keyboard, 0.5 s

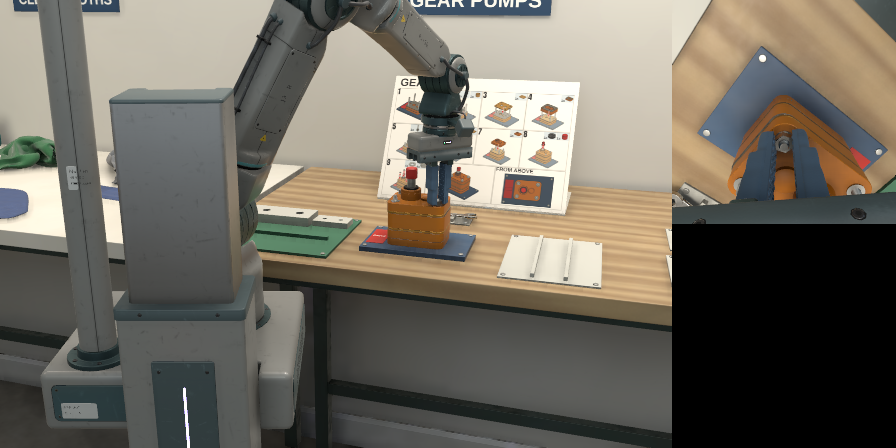R 183 391 1361, -1 100 0, -90 -1 -43, 12. Camera 492, 0 31 95, 100 1 0

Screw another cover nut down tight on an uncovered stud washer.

> a2 f2 q20 x12
